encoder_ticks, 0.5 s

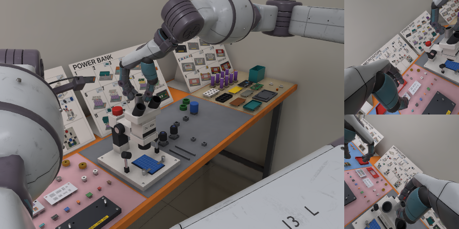R joints 116 22 -82 108 51 -83 66, 717 133 262, 7 -2 -100, 94 33 6, 23, tips 20 37 153, 30 82 154, 5 80 154. L joints 97 75 -64 107 79 -60 12, 726 419 225, 0 0 -100, -94 33 0, 42, tips 21 -27 153, 30 -89 155, 6 -89 154. Torso joints 408. Base. Camera 129 645 608, 59 -66 -47, -75 -66 -2
3371,2296,1110,3279,2633,1109,2802,23,20,37,153,30,82,154,5,80,154,3154,2905,1323,3263,2943,1368,2188,42,21,-27,153,30,-89,155,6,-89,154,408,0,0,2048

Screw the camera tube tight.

3366,2359,1128,3199,2965,1375,2137,24,20,36,153,30,81,154,5,81,154,3156,2904,1324,3264,2943,1365,2188,42,21,-27,153,30,-89,155,6,-89,154,406,0,0,2048
